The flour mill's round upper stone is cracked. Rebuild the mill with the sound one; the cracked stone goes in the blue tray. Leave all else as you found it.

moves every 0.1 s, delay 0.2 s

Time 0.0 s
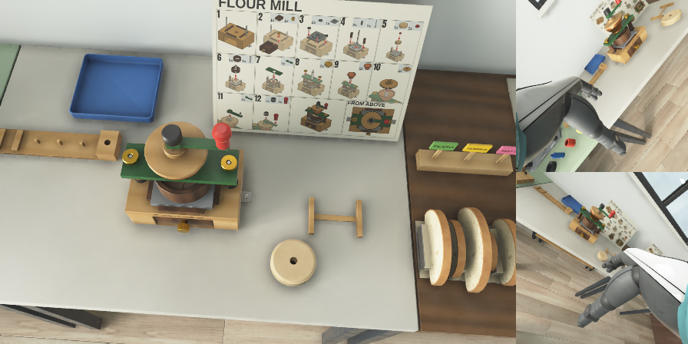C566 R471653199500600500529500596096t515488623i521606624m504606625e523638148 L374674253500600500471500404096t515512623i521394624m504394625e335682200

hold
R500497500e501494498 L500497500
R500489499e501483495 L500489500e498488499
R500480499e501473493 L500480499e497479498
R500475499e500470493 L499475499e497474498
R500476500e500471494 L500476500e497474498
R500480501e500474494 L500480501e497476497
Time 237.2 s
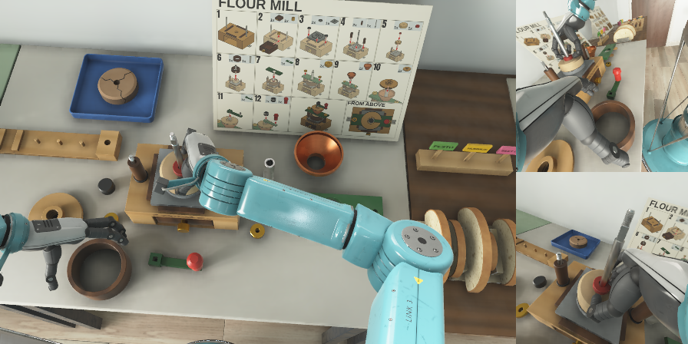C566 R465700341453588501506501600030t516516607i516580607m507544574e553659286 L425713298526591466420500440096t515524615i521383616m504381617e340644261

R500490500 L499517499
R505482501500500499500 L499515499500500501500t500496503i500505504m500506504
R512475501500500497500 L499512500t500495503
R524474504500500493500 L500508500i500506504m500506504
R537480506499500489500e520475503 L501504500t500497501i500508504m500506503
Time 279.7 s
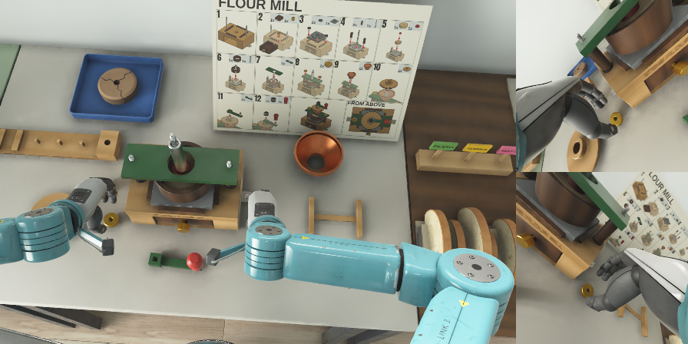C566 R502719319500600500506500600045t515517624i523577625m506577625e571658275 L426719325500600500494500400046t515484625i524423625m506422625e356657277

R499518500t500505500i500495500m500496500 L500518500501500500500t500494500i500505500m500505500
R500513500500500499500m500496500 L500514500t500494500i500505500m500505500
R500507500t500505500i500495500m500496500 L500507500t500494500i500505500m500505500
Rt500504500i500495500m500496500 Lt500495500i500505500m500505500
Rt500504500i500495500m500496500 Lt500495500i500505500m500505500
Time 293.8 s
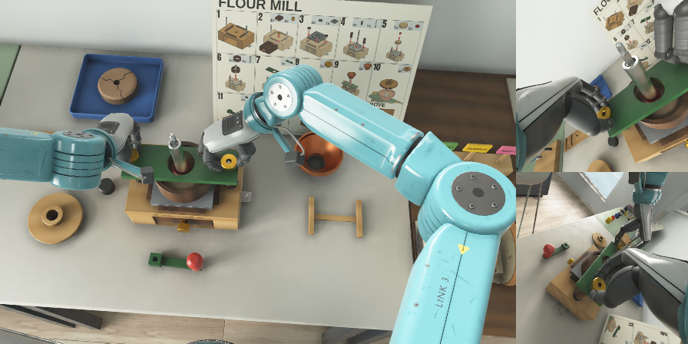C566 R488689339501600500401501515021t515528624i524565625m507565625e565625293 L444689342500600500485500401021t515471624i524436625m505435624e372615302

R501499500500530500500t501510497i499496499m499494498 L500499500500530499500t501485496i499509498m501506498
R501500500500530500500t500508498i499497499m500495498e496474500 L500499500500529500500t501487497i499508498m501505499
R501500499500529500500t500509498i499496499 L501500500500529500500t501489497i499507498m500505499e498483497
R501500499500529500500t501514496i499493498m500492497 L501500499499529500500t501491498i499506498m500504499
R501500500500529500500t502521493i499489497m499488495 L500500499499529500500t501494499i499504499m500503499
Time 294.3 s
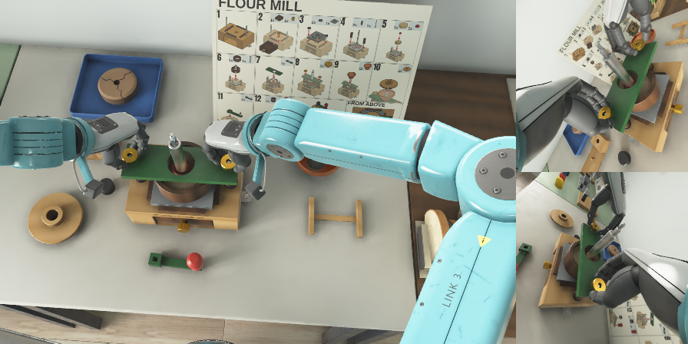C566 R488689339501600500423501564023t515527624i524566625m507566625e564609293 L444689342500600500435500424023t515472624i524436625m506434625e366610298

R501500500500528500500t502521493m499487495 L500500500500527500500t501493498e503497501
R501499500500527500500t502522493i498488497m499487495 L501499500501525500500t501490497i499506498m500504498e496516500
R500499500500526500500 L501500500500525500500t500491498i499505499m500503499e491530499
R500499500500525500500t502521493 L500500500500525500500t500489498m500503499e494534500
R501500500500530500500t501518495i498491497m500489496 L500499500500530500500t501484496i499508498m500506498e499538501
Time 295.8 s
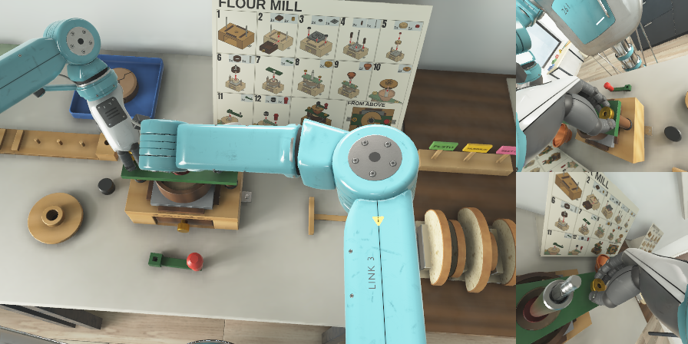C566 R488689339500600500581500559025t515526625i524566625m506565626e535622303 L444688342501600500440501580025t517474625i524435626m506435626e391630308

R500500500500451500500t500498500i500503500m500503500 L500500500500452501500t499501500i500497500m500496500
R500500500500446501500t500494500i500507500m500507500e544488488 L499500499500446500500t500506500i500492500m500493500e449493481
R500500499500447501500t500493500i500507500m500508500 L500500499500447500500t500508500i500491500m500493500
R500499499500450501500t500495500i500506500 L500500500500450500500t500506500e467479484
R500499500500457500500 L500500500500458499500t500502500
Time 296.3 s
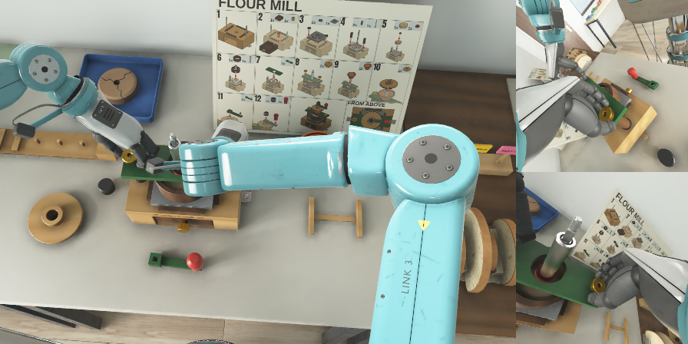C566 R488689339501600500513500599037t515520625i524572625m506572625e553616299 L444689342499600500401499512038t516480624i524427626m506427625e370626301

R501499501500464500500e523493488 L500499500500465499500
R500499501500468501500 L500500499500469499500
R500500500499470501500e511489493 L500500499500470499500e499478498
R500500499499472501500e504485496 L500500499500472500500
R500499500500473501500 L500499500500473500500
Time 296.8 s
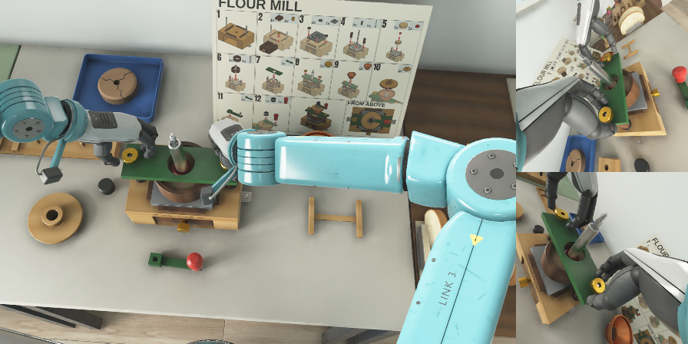C566 R488689339501600499449501586042t515518625i524575625m506575626e564612293 L444689342500600500414500449042t516482624i524424625m506425625e364615297

R500500500500474500500 L500500500500473500500
R500499501500474500500 L500499501500473499500e503506502
R500500501500474500500e503512500 L500500501500473499500
R500500501500473500500e509533499 L500500501500472500500
R501502500500471500500e509542498 L501501500500472500500
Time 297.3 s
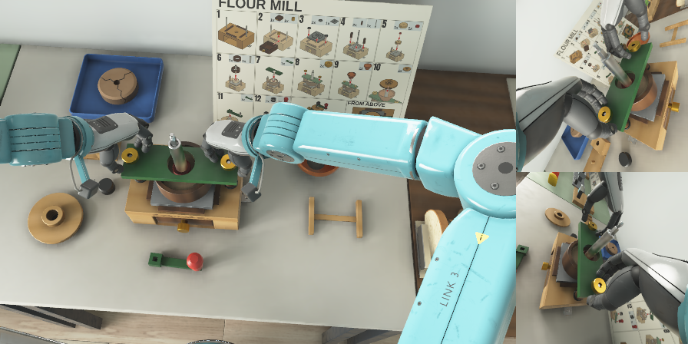C566 R488688339501600500415501553042t515518625i524575625m506575626e564609293 L444688342500600500447500415042t516482624i524424625m506425625e365616298

R501500500500470500500e501539500 L501499500500471500500
R500500500500464500500e490540504 L500500500500464500500
R500500500500453500500 L500501500500453500500
R500501500499445500500 L500501500500446500500e545509518
R500500500500442500500t500502500i500499500m500499500 L500500500500443500500t500499500
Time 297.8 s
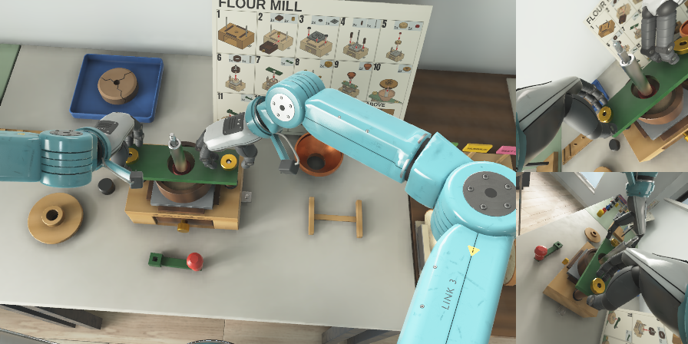C566 R489689339501600500400501493042t515518625i524575625m506575626e561629294 L444688342501600500508500400042t516482624i524424625m506425625e375620304

R499500500500445500500t500507500i500494500m500495500 L500500500499446501500t500494500i500506500m500506500
R499500500500451500500i500490500 L500501499499452501500t500492500i500511500m500510500e541501508
R499499500500466499500t500506500i500495500m500495500 L500501499500466501500t500498500i499500500m501500500e530490505
R500499500501484498500t500505500i500495500m500494500 L501499500t501486497i499505499m500505498
R501500500501496498500t500501500i500499500m500499500 L501500499500496500500t499499500i500503500m500503500
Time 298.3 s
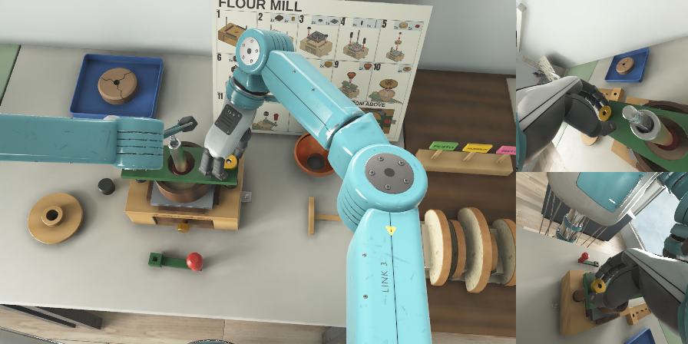C566 R488688339499600499442498419030t516524625i524568626m506570626e534631302 L444688342500600501581500442029t516476624i524431625m506432625e396622310

Rt500513497i499493499m500495498 Lt499497500i500504500m500504500
Rt502526491i498487496m500490495 Lt500497500i500501500m500501500
Rt502523492i498489496m500491496 L500500500t502477492i498509497m499508496
Rt502522492 Lt505463483i498517494m499516493
R499499500500511500500 L499500500500511500500t505461480i497519493m499518492
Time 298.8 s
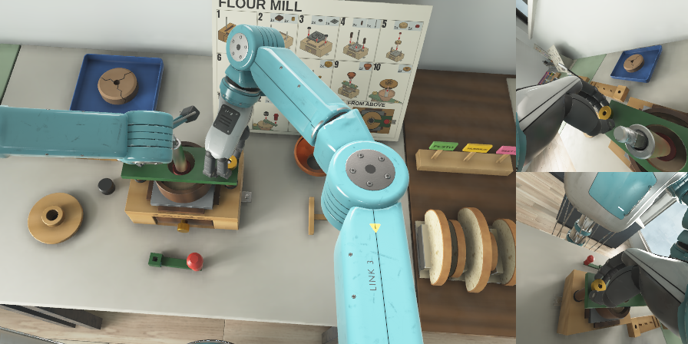C566 R489689339501600499445500417021t516528624i524564625m506566624e533631302 L444688342500600500583500445023t515471624i524433625m506433624e397622310

R499499500500527500500t502522492i499489497m500491497 L499500501500527500500t505461481i497521493m499520492
R499500500501542500500t502524491m499490496e553500489 L499499501500542500500t504462482e469487495
R500500501501551500500t502523492 L499500501500552500500t503465484i498519494m500517493
R500499501500556500500t501522493m499491497 L499500501500556500500t502469487i499515495m501514495e456487487
R500500501500557500500t501519494i498490497e548487479 L500500501500557500500t501476491i499512497m502510496
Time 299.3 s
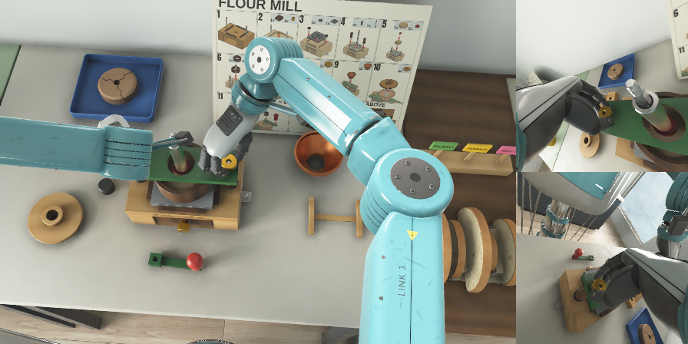C566 R489689339501600500410501457021t516529624i525564625m506566624e551631298 L444689342500600500544500410020t516469624i523434625m504435624e386618308

R500500502501550501500t501518494i498491497m500493497e533473485 L500500501500551500500t500482494i499508498m501507497
R500500502501540501500t500516495i498493497e518464492 L500500501500541499500t500487496i499506499m501505498
R500500502500533501500t500514496i498494498m501495498e504458498 L501500501500533499500t499490498i499504499m501504499
R501500502500530500500i498493498 L501500501500530499500t499492498i499503499m501503499
R501500502500530500500t501518494i498491497m500493497e494472501 L501500501500530500500t500490497i499504499m500504499
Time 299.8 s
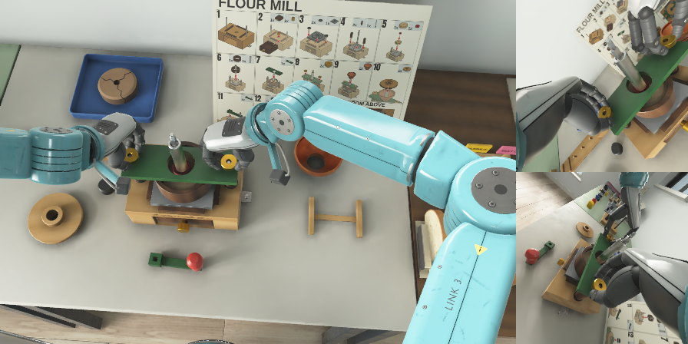C566 R488689339501600499407501537022t516529624i524564625m506566624e566617292 L443689342500600500464500407022t516471624i524434625m506434625e369613300

R501500501500529500500t501522493i498489497m499491497 L501501500500530500500t501488497e498485497
R501500501500529500500t501524491i498488496m499489496 L501501500500529500500t501484495i499506498m500506497
R502500501500530500500t502526490i498487496m500488496 L501501500499529500500t502479493i499509498m500509497
R502500502501529500500t502525491 L501500501500527500500t502477492i499509497m500509496e504493501
R502500502501527500500t501524491 L502500501501525500500t503475491i498511497m500511496e497515500
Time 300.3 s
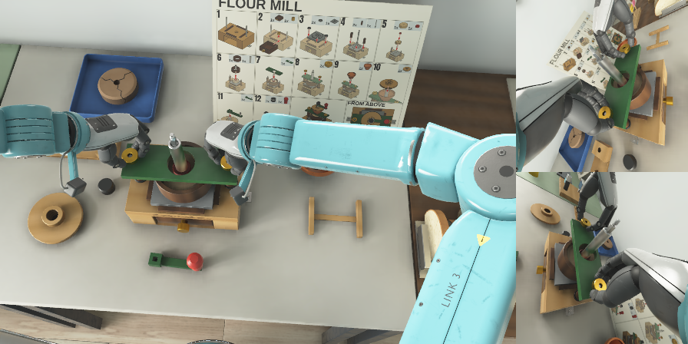C566 R488689339500600499438501578021t516530623i524565625m506567624e564610293 L443689342500600500421500438022t515471624i524434625m506434624e368606298

R502500502500525500500t501522492i498487496m499489496 L502500501500525500500
R502500502500525499500t501520493i498489496m499490496 L502500500500525500500t502476491i498510497m500509497e492535499
R502500501500529499500t500517494i498491497m499492497 L502500500500529500500t501477492i499509497m500508497e498540501
R502500501500539499500t500516495 L502500500500539500500t500479493i499508498m500507498e510542506
R502500501500549500500t500515495m500493497 L502501500499549500500t500481494i499507498m500506498
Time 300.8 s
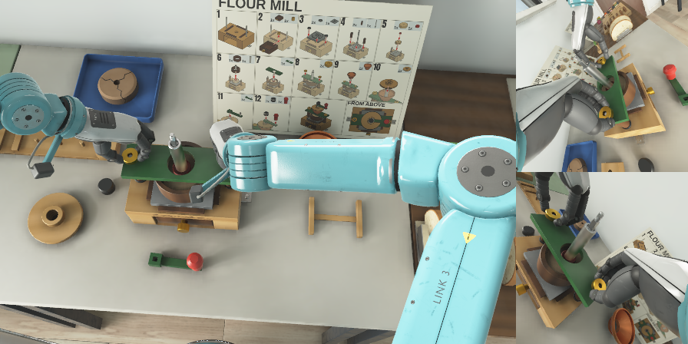C566 R488689339500600500481500598021t516529624i524565625m506567624e559614296 L443689342500600501402500480021t517471624i523435625m506435624e365619298

R503500501500554500500t500516494m500492497 L502501499499554500500t500482494
R503500501500555499500t500518494i499490497e457511513 L502500499500555500500t499484495i499506498m500505498
R503500500500551499500t500521493i499489497m500491497 L502500499500552500500t499485495
R502500499500542499500t500518494i499491497m500493497 L502500499500544501500t499490497i499504499m500503499
R502500499500526499500t500505499i499498500m500498500 L502500498500527501500t500497500i500502500m500501500
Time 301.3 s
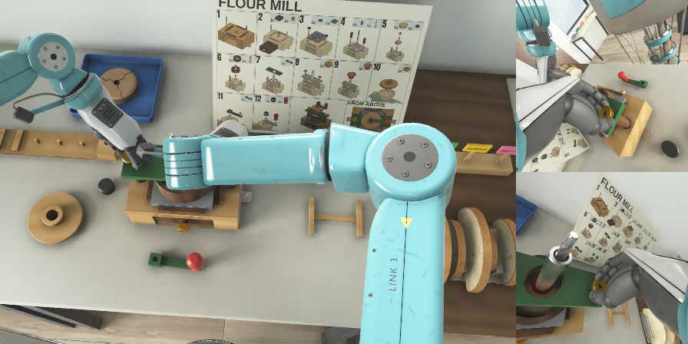C566 R488689340500600500566500575021t516528624i524564625m506566624e539620302 L443689342501600501424500565022t517471624i524434625m506435625e384629307

R502500498500508499500t500499500i499501500m500501500 L502500498500509501500t500501500i500499500m500499500
R502500498500485500500t500499500i499502500m500502500e511492499 L501500498499486501500t499501500i500499500e486498497
R502500499499465500500t500499500i500503500m500502500 L500501499499466501500t499501500i500498500m500497500
R501500499499452500500t499498500i500503500m500503500 L500500499500452501500t499501499i500497500m500497500
R500500499499446500500t499494500i500507500m500507500e543487488 L500500499500446500500t500506499i500494500m500493500e449493481
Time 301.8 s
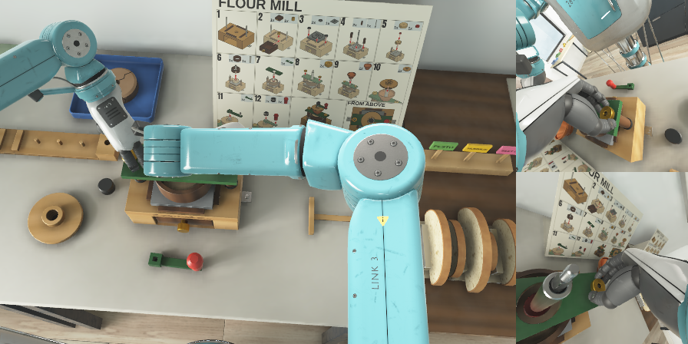C566 R488689340500600500566500575027t517525624i523566625m506568624e539620302 L444689342500600501424500565027t516475624i524433625m506434625e385629307

R500500499499446500500t498493500i500507500 L499500499500447499500t500508499i500494500m500493500
R500500499499448501500m500505500e540490484 L499500499500450499500t499507500i500495500e465480483
R500501499500455501500t499498500m500502501 L500500499499457499500t499503501
R500499500500462501500i500501500 L500499500499464499500t499500501m501499501
R500500499500467501500e517492490 L500500500500468500500
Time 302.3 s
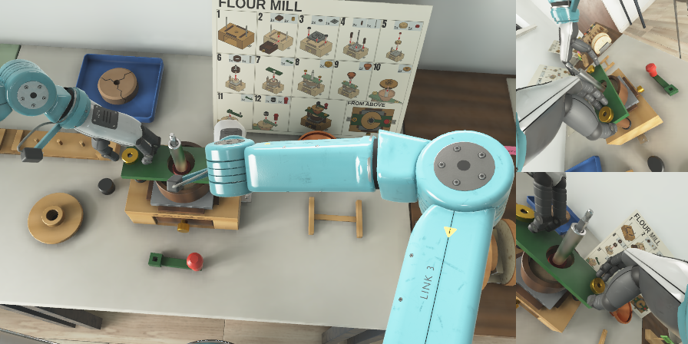C566 R489689339501600500483500599041t515518624i524574625m506575625e559615296 L444689342499600500402500482042t516483624i524425625m506426625e365622298

R500500500500469501500 L500500499500470500500e500477499
R500500499499471501500e504486496 L501500499500472499500
R500500500499473500500 L500500500500473499500
R500499500500474500500 L499500500500473500500
R500499500500474500500 L500499500500473500500e502505502
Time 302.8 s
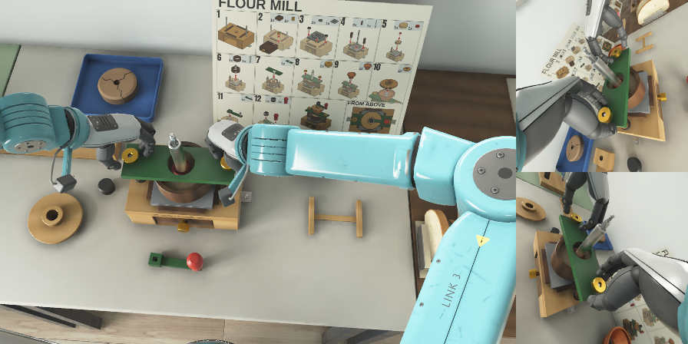C566 R489689339501600499434501575041t515519624i524575625m506575625e564609293 L444689342500600500424500435042t515482625i524425625m507425626e364614297

R500500501500474500500e502508500 L501500500500473500500
R500500501500473501500e510530498 L501499501500473499500
R500501500500471501500e508541499 L500500501500472499500
R500500500500470500500e502541500 L500500501500471500500
R500499500500465500500e491541504 L500500500500465501500
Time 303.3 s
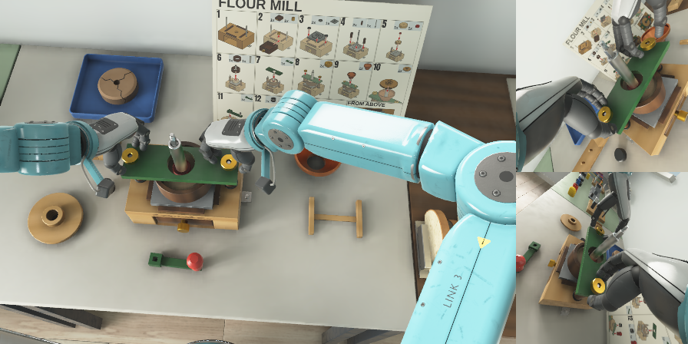C566 R488689339500600500407501536041t515519624i524575625m506575625e566617293 L444689342501600500464500407042t515482625i524425625m507425626e367618299

R501501499500454500500 L501501500500454500500
R501501500500446500500 L501500500500446500500
R499501500500442500500 L500501500500443500500e548511516
R498500500500445500500t500505500i500496500m500494500 L499500499500446501500t500494500i500505501m500506500
R499499500500451500500t500510500i500490500m500490500 L500500499499451501500i500510501e543501509
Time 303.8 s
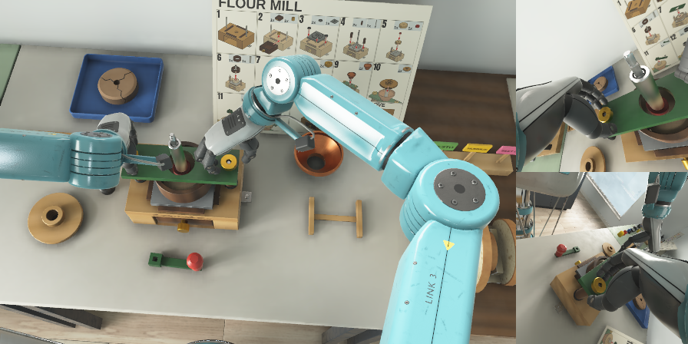C566 R489689339500600500411500455041t515519624i524575625m506575625e551631298 L444689342501600500545500411042t515482625i524425625m507425626e384623307

R500499500500464499500t501510499i500496500m500495499 L501500499499464501500t500494500i500507500m500506500e531493505
R500499500501482498500t500499500i500500501m500499500 L501500500500483501500t500495500i500506500m500506500
R500500500501495498500t500497500i500498500m500497500 Lt500496500
Rt500512497i499493498m500493498 L500500499500500500500t500499500i500502500m500501500
Rt503531490i498484495m499485494 Lt500492498i499506498m499504498
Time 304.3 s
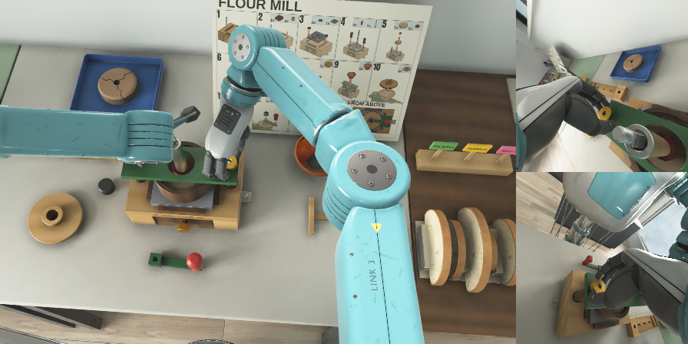C566 R488689339499600499445499417030t515523624i524570626m506568625e533631302 L444689342500600500583500445026t515474625i524433626m507433626e397622310

Rt505544480i497480493m499481491 Lt501483495i498510497m499508496
Rm499481491 Lt501481494i498511497m499510496
R500500500500509500500t504535484i498483494m500482492 L500500499500509500500t501481494i498512496m500511496
R500500500500525500500t503531487i499485495m500484493 L500500499500525500500t501481494e482490498
R500500500501541499500t502527489i499487496m500487495 L500500500500541500500
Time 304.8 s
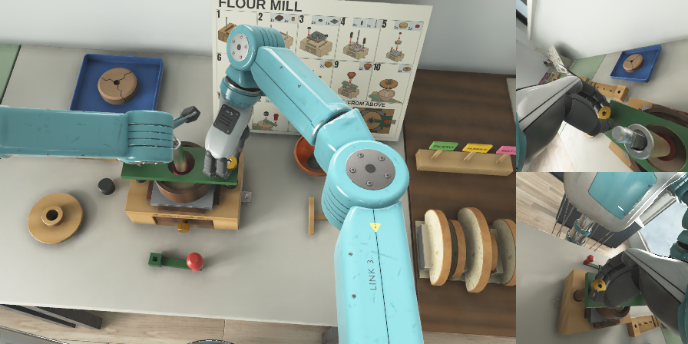C566 R489689339500600499441500419020t516529623i523565624m506565624e534631302 L444689342500600500581500441022t516471624i524435626m506434625e396622310

R500500500501551499500t501520493i499491497m499490496e560499483 L500500500500551500500
R500500500501556500500t501517495i499492498m499492497 L500500499500555500500e453487487
R501500500500557501500t501516495i499493498 L500500499500556500500t501482495
R500500500500551501500t501515496e535476484 L500500500500551500500t501483495i499510497m499509497e460491483
R500500500501541501500t501513497i498494499m500493498e519463492 L500499500500541499500
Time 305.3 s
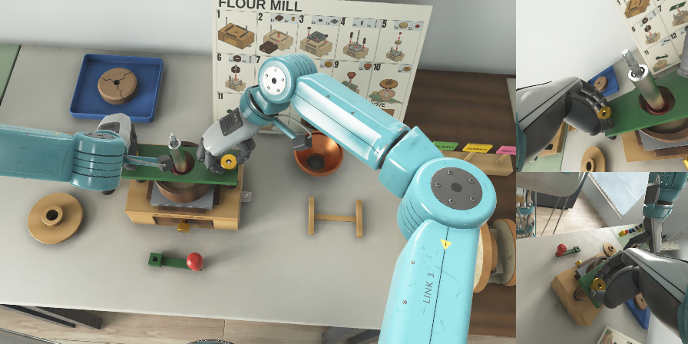C566 R488689339502600500400502494021t515528624i524564624m506565624e561629294 L444689342500600500506500400022t515472624i524435625m507434625e377616305

R500500501501533501500t501515496m500492498e505457498 L499500500500533499500t501484496i499509498
R501501501500530500500t502519494i498493498m500491497 L500500500500530500500t500488497i499507499m500507498
R502501500500530500500t502518495 L500500500499530500500t500491498i499506499m500505499
R501501500500530500500t501517495i499493498m500492497e497486500 L500501500499529500500t500493498i499505499m501504499e496485496
R501501500499529500500 L500501500500529500500t500494499i499504499
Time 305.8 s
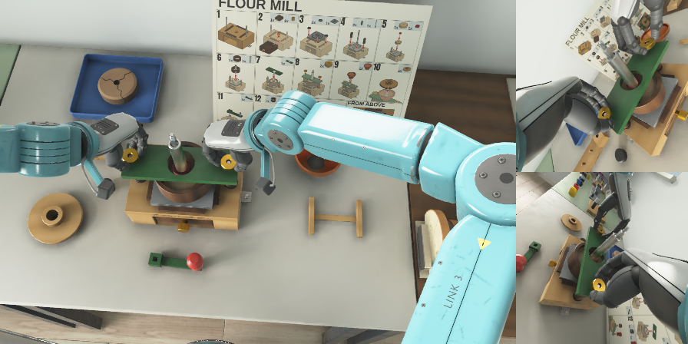C566 R488689339501600500416501555022t516528624i523565625m506565625e564610293 L444689342500600500445500417022t515472624i524436626m506434625e367612299

R501501500500529500500 L500501500500529500500t499495499m500503499
R501501500500528500500 L500500501500527500500i499503499m500503499
R501500500500527500500 L500500501500525500500t500495499e498509501
R501500501500526500500e492506505 L500500501500525500500e491529500
R501501501500525500500 L500500500500525500500t500494498e491536499
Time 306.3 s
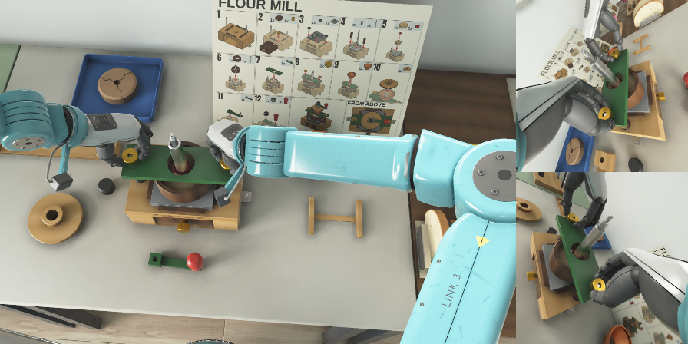C566 R488689339500600500453500588022t515529624i524565625m506566625e564613293 L444689342500600500412500452024t515474625i524436626m506434625e368607299

R501501500500527499500 L500500500500527500500t499492498e496537500
R501501500500536499500t501510498i499495499m500494498 L500501501500536501500t499491498i499504499m500503499e507542504
R501501501500546500500t501509498 L500501501500546500500t499488497i499505498m500504498
R501501501500553500500t501511497i499494498m500493497e458509516 L500501501500553500500t500483496i499508498m500507498
R501501500500555499500t501514496i499493498 L501500501500556500500
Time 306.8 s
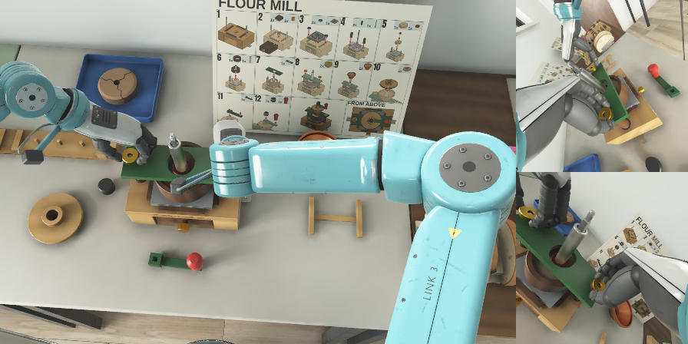C566 R488689339500600500511500599022t516528624i524565625m506565625e553616298 L443689342500600500400500510023t516473624i524435625m506435625e369626300

R501501500500551499500t501515495m500492497 L501500500500553500500t499482495i499509498m500508498
R501501500500545499500t500513496i499494498m500494498 L502500500500546500500t499486496i499507498m500506498
R501500499500530499500t500505499i499498499m500498499e475507504 L502500500500530501500t499495499i499502499m500502499
Rt500499500i500501500m500501500 L502500500500513501500t500501500i500499500m500499500
R501500500500489500500i500501500m500501500 L502500500501490501500i500498500m500498500e490496498
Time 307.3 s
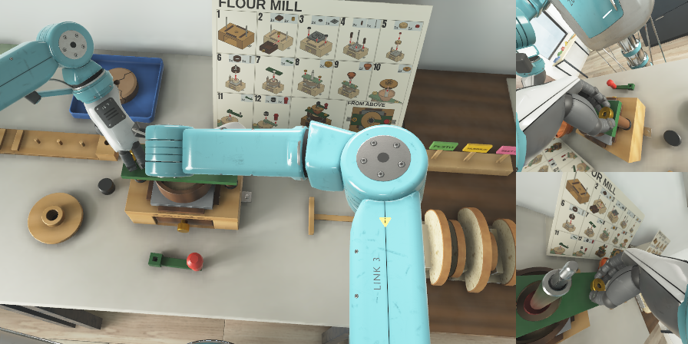C566 R488689339500600499580500559022t516528624i524565625m506565625e535622303 L443689342501600500440501580023t517473624i525436625m507435625e391630308

R501500500500469500500t500498500i500502500m500502500 L501500500501469501500t499501500i500498500m500498500
R501500500500453501500t500498500i500503500m500503500 L500500500500454501500t499501500i500497500m500497500
R500501500500446501500t500495500i500505500m500505500e544487489 L499500499500447500500t499504500i500494500m500495500e449494482
R500500500500446500500t499493500i500507500m500507500 L500500499500447500500t499508500i500491500m500492500
R500499499500449500500m500506500 L500500499500449499500i499493500e465481484
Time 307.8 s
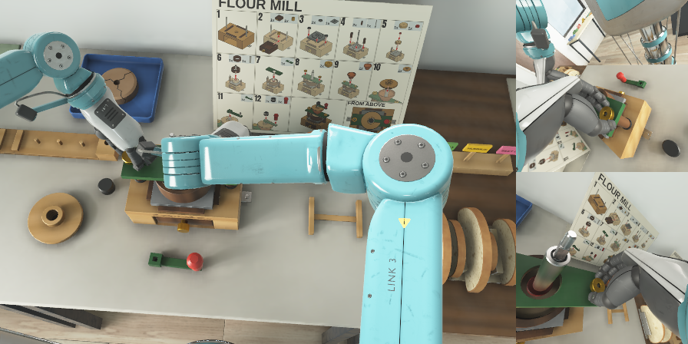C566 R489689339500600499537500593030t516524624i524569625m506569625e547618300 L444689342499600501407499536030t516476625i525431626m507431625e375628303

R500499499500454501500t499497500 L500500500500455499500t499503500
R500499500500461501500i500502500e526492487 L499499500500463499500
R500499501500467501500 L500500500500468499500
R500499501500469501500 L500500500500470499500e498475498
R500500500500471501500e506486495 L500500499500471500500
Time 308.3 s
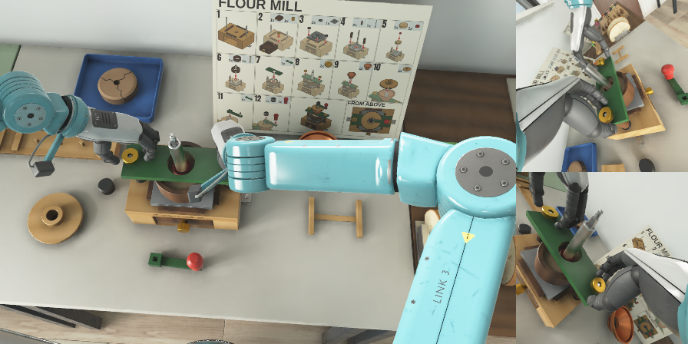C566 R489689339501600500462501593041t515518624i524575625m506575625e562614294 L444689342500600500408500462042t515482625i524425626m507425625e364618297

R501500500499473500500 L500499499500473500500
R500499500499474500500 L500500500500473500500
R499499500500474501500 L500500501500473499500
R500500501500474501500e502507500 L500500501500473499500
R500500501500473500500e508527499 L500500500500473500500
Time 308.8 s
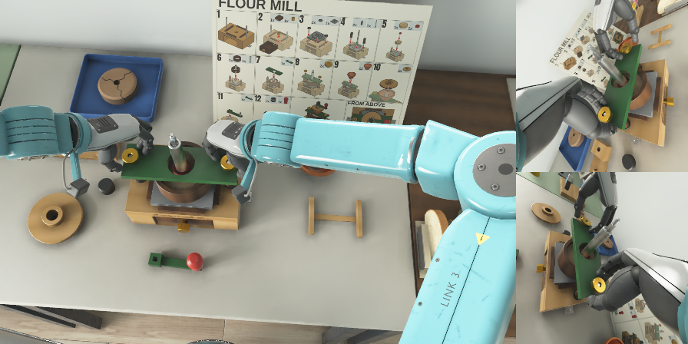C566 R488689339501600499423501563042t515518624i524575625m506575625e563607293 L444689342500600500437500422042t515482625i524425626m507425625e364616298

R500500500500471500500e508538499 L501500500500472500500
R500501499500470500500e504541499 L501499500500471500500
R500500500500467500500e494541502 L500500500500467500500
R500501500500456500500 L500501500500457500500
R500500500500447500500 L500501501500447500500e543508518
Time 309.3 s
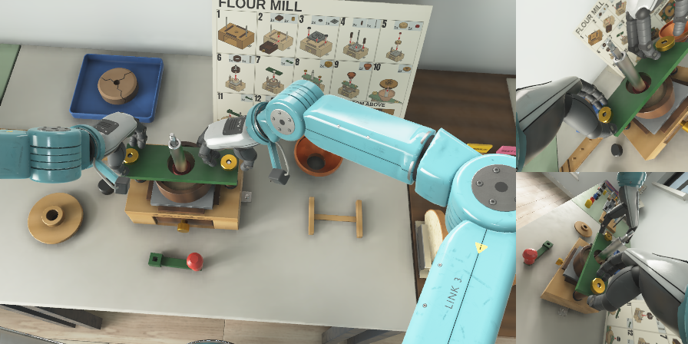C566 R488689339501600499401501516042t515518624i524575625m506575625e565625293 L444689342500600500485500401042t515482625i524425626m507425625e371619302

R500501500500443501500 L500500500500443500500
R500500500500444500500t500505500i500497500m500496500 L500500500500445501500t500494500i500505500m500505500
R499500500500449499500t500510500i500491500m500491500 L500500499499450501500t500493500i500511500m500510500e544504510
R499499500500461499500t500503500i500499500m500499500 L501500499499461501500i500506500m500505500e534492506
R500499500500479499500t501516496i499493499m500494498 L501499500500479500500t500495500i500506500m500506500
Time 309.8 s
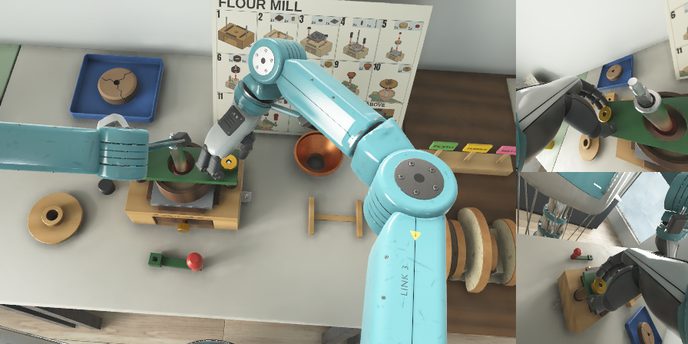C566 R488689339499600499430499429034t515522624i524572625m506571625e540632301 L444689342501600500571500430034t515478625i524429626m507429626e392624309

Rt500498500i500499500m500498500 Lt500497499i500502499m500502499
Ri500497501 L500501499t501485496i499509498m499508497
Ri500498501m500498501 Lt503472490i498514495m499514494
R500500500501500499500i500497501m500498501 Lt503469487i498517494m499516493
Rt501517496i499493498m500493498
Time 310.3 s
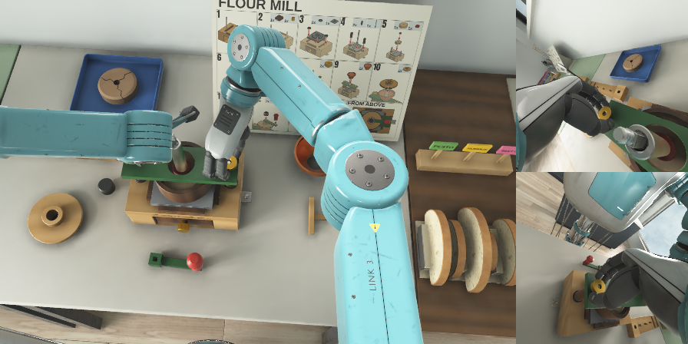C566 R488689339500600499444499417029t515523624i524568625m506567625e532631302 L444689342501600500583500444022t515471624i524435625m506434625e397622310

Rt503534488i498485495m499485494 Lt503471488i497517495m499516494
Rt505544479i497480491m499480489 Lt503473490i497515495m499515494
R500500500500511500500t505540482i497482493m499480491 L500500500500510500500t502477492i497513496m500513495
R499500500500527499500t504536485i498483494m499481492 L500500500500527500500t501482494i498511497m500510497e482489498
R499500501501542499500t502529489i498488496m498485494 L500500500500542500500t501487496i499508498m500507498
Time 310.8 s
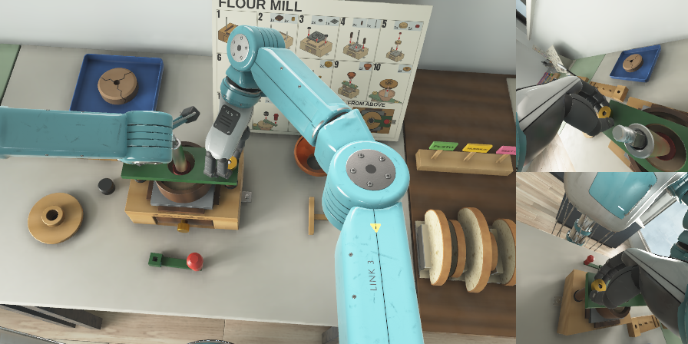C566 R489689339500600499440500420020t516528623i523563624m507565624e535631302 L444689342500600500580500440021t516471624i524435625m506435625e396622310

R500500501501551500500t501522493i499492498m499489496e559499483 L500500500500551500500t500490497i499507498m500506498
R500500501501556501500t500515496i499495499m499492498 L500500500500555500500t500493498i499505498m500505498e455488487
R500500502500557501500t500512497i499496499m500493498 L500500500500557500500t500494499i499505499m500504499
R500500502500550501500t500510498i499497499m500494498e532474485 L500500500500550500500t500489497i499506498m500506498e461491484
R500500501501540501500t499508498i499498499m500495498e518461492 L500500500500539499500t501482495i499510498m500509497
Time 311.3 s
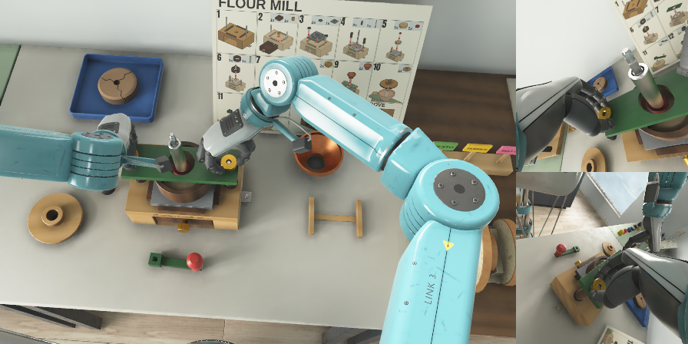C566 R488689339501600500400501497022t516528624i524564625m506565625e562629294 L444689342500600500503500400023t515472624i523435625m506434625e376616304

R501501501501533500500t499507498e504456498 L500500500500532499500t501479493i499512497m500510496
R502501501500530500500t500510497i499497499m500494497 L500500500500530500500m500511496
R502501501500529500500t500515496i499494499m499492497 L500501500499530500500t501481494m500510496
R502501501500529500500t501522493i499490497m499488495 L501501500499529500500t501483495i498509497m500509497e497485497
R502501501500529500500t502528490i498487496m499484494 L501501500500528500500t501485496i498508497m500508497
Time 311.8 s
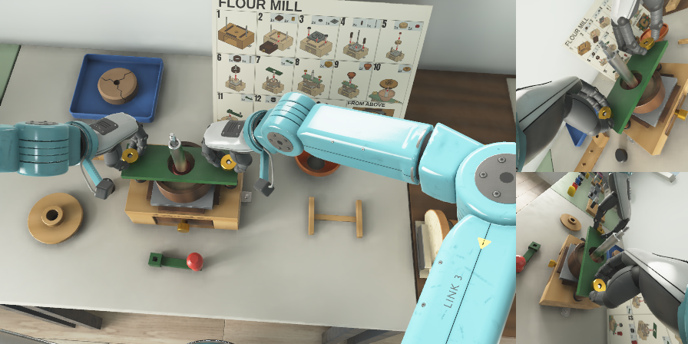C566 R488689339501600500417501555023t515527624i524565625m507566625e564611293 L444689342500600500444500417021t515471624i524436625m506435625e366612299

R502500501500529500500t502526491 L501501500500528500500t501488497i498507498m500507498
R502500501500528500500t501524491i498489496m500485494 L500500500500527500500t501489497i499506498m500506498
R502500501500526500500t501521493i498490497m500487495 L501500501500525500500e497510501
R502500501500525499500t500518494i498492498m499489496 L501501501500524500500
R502500501500525499500t500515496i498494499m499491497 L500501500500525500500t500486496e491536499
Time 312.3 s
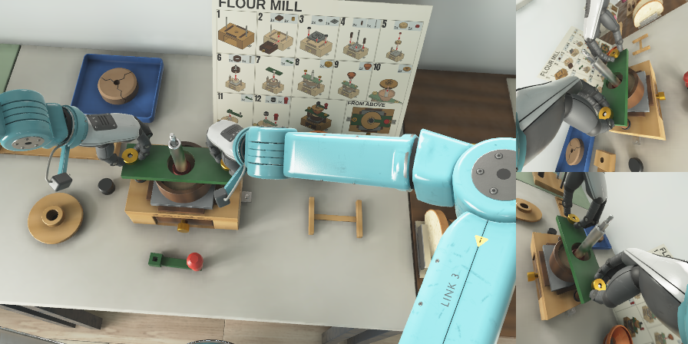C566 R488689339500600500452500588021t516529624i524564625m507566625e563613293 L444689342500600500412500453022t515473624i524436625m506435625e368607299

R502501501500528499500t500512497i499495499m499492497 L501500500500527501500t500483496i499508498m500506498e496538500
R502501501500537499500t499509498i499496499m500493498 L501501500500536501500t500481495m500507498e507542504
R502501501500547499500t499506498i499497499m500495498 L500501500500547500500i498509497m500508497
R502501501500553500500t498505498i499498499e461511515 L500501500500554499500t500483495i498508498m500506498
R503501500500555500500t498506498i499497499m500494498 L501501500500556500500t500487496i498507498m500506498
